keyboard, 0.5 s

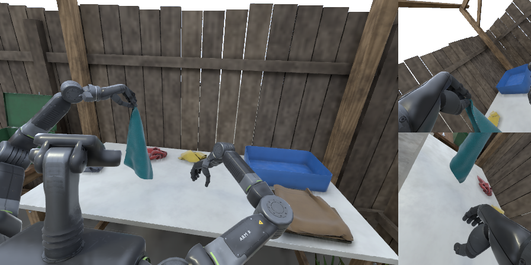R 26 528 743, 0 100 0, -78 0 62, 58, tips 15 10 124, 21 83 125, 4 83 125, -13 83 122, -28 86 109. L -279 175 790, 56 71 43, -56 70 -43, 0, tips 12 -39 124, 23 -49 125, 2 -51 126, -12 -47 121, -27 -49 110. Base. Camera 641, 1 35 94, 100 -4 0

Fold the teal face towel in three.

-
